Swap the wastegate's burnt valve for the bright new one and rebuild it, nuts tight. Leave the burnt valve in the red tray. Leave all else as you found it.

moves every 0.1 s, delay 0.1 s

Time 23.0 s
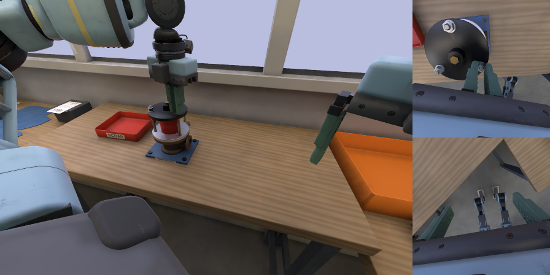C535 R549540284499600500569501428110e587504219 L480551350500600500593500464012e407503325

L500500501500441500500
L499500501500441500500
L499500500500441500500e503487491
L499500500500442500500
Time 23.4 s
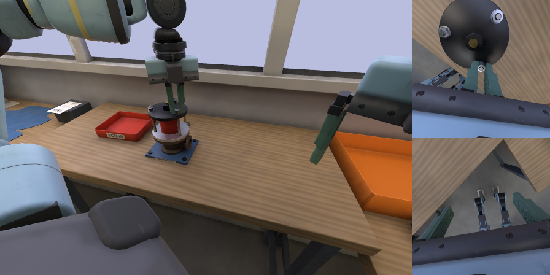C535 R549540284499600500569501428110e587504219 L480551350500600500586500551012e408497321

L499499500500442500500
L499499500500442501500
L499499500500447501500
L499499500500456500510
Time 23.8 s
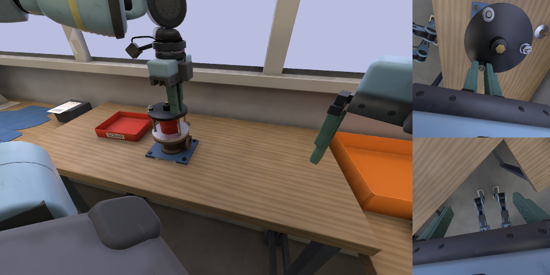C535 R549540284499600500569501428110e587504219 L480551350500600500516500599012e411489315

L499499500500475500500
L499499500500492501500
hold
hold
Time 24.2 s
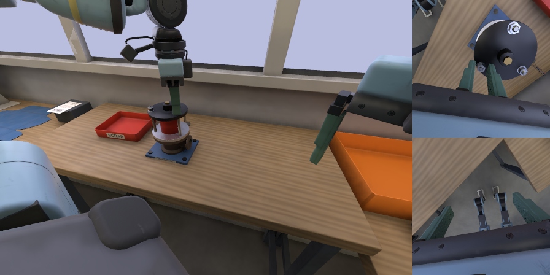C535 R549540284499600500569501428110e587504219 L479551350500600500484500599022e413487314

hold
hold
L500501500500525500500
L500501500500550500500
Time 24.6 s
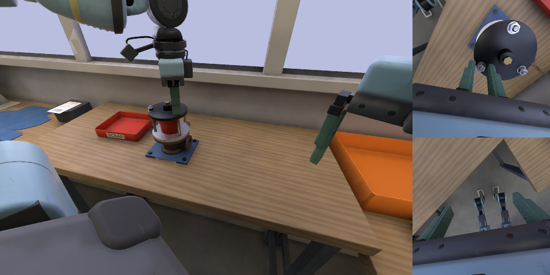C535 R549540284499600500569501428110e587504219 L479551350500600500499500600022e412488315

L500501500500558500500
L500500500500558500500
L500500500500558500500
L500500500500559500500
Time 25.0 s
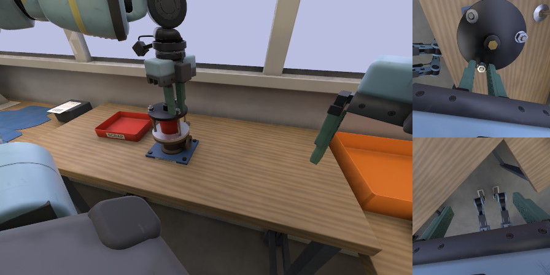C535 R549540284499600500569501428110e587504219 L480551350500600500577500564022e408497321

L500500500499559500500
L500500500499558500500
L500500500500558500500
L500500500500559500500
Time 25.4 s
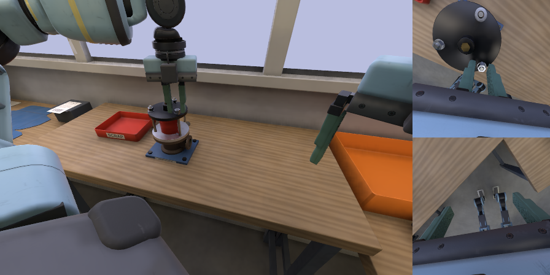C535 R549540284499600500569501428110e587504219 L480551350500600500598500479022e407503325

L500500500500559500500
L500500500500559500500
L500500500500559500500
L501500500500559500500
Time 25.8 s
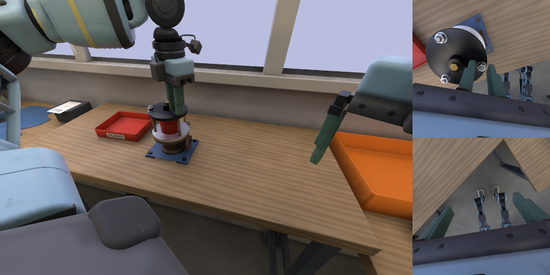C535 R549540284499600500569501428110e587504219 L480551350500600500544500410022e407508328

L501501500500559500500
L500500500500558500500
L500500500500558500500
L500500500500559500500
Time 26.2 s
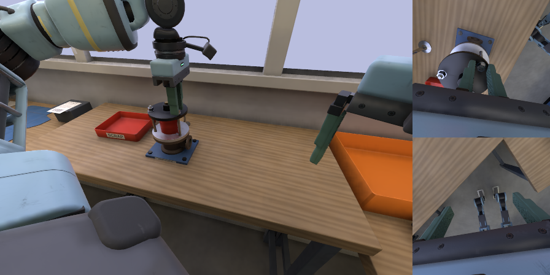C535 R549540284499600500569501428110e587504219 L480551350500600500458500409022e407511330

L500500500500559500500
L500500500500559500500
L500500500500559500500e501508505
L500500500500558500500
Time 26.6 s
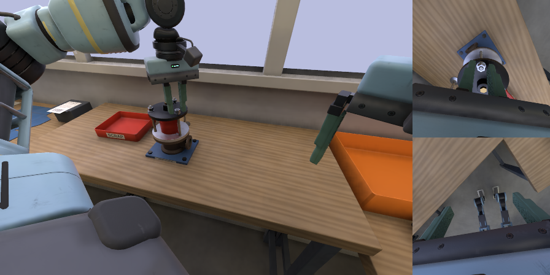C535 R549541284499600500569501428110e587504219 L480551350500600500403500477022e408514332

L500501500500554500500
L500501500500547500478
L500500500500528500500
hold
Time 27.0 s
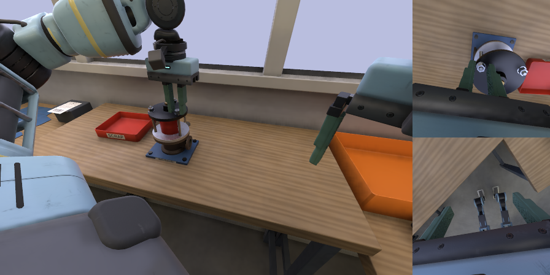C535 R549541284499600500569501428110e587504219 L480551350500600500409500541013e408516333

L500499500500501500500
L500499500500496500500
L500499500500475500500
L500499500500453500500
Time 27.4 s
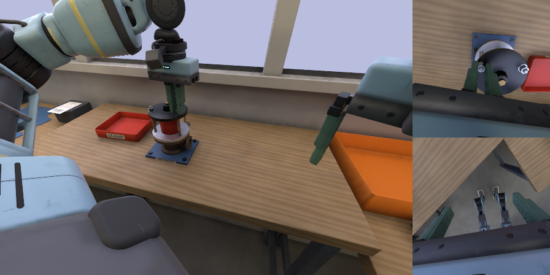C535 R549541284499600500569501428110e587504219 L480551350500600500404500527012e408515332

L500499500500443500500
L500499500500441500500e500497498
L500499500500441500500
L500499500500441500500
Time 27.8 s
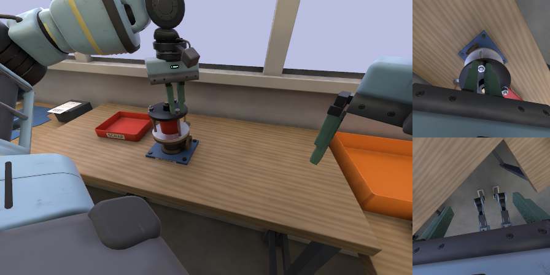C535 R549540284499600500569501428110e587504219 L480551350500600500418500443012e407513331

L500499500500441500500
L500499500500441501500
L500499500500442501500e500494497
L500499500500442500500
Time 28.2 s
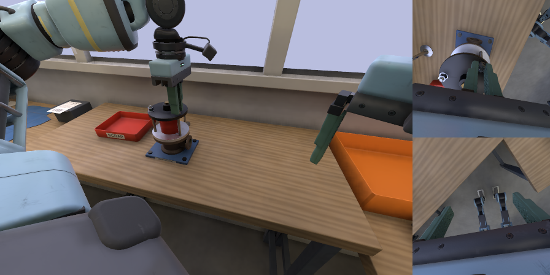C535 R549540284499600500569501428110e587504219 L480551350500600500494500400012e407510329

L500499500500441500500
L500499500500441500500
L500499500500441500500
L500499500501441500500
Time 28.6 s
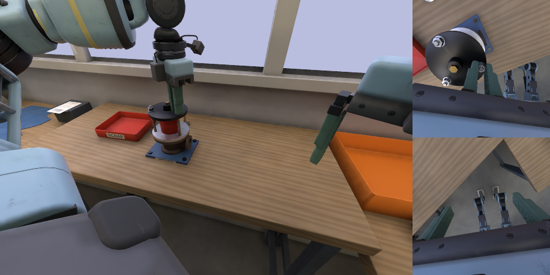C535 R549540284499600500569501428110e587504219 L480551350500600500574500433012e407506327

L500499500500441500500e501490494
L500499500500441500500
L500499500500441500500
L500499500500442500500
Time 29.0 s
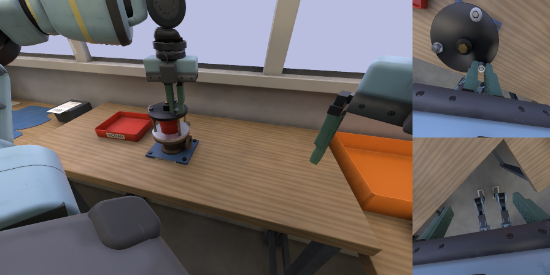C535 R549540284499600500569501428110e587504219 L480551350500600500599500516012e408501324

L500499500500442500500
L500499500500444500500
L500499500500457500500
L500498500500472500500
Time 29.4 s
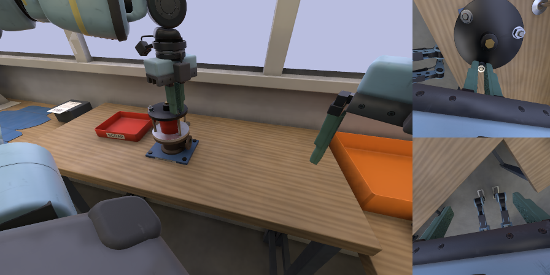C535 R549540284499600500569501428110e587504219 L480551350500600500558500582012e409494319

L500497500500486500500
L500496500
hold
hold
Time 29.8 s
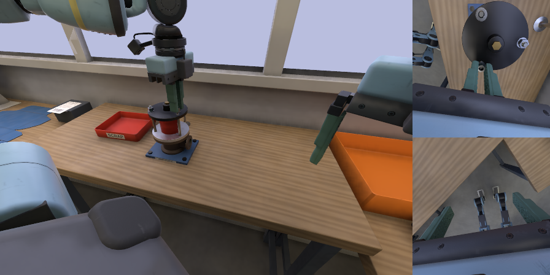C535 R549540284499600500569501428110e587504219 L480549350500600500547500588012e410493318

hold
L500496500
L498490499500502500500
L489481496500512500500
L479478493500522500500
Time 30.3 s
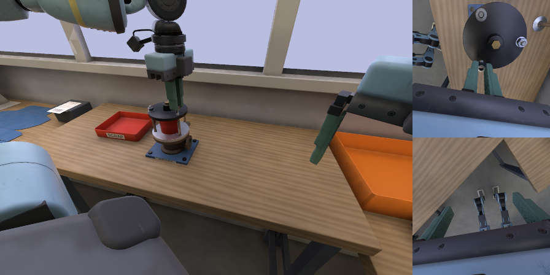C535 R549540284499600500569501428110e587504219 L479546350500600500550500586012e408493317

L466489490500526500500e468525500
L458505488500527501500e460541503
L459518489500526501500e462545501
L464524490500524501500e467543498
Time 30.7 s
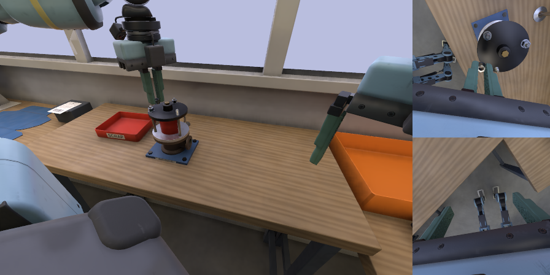C535 R549541284499600500569501428110e587504219 L464544345501600500580499560012e392508317

L471527491499522501500e474538497
L476529492499520501500e478527491
L479530493500520501500e481508481
L481535494501523501500e482492472
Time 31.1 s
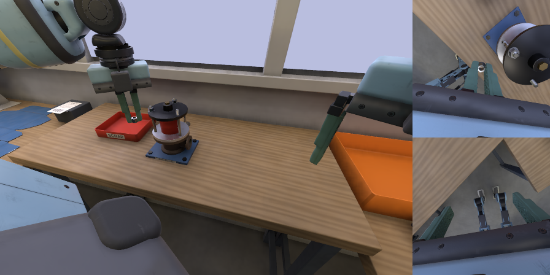C535 R549541284499600500569501428110e587504219 L452556341500600500595500530012e381520313

L481541495500525500500e484492472
L484545496500526500500
L489546497500527500500
L494540499500528501500
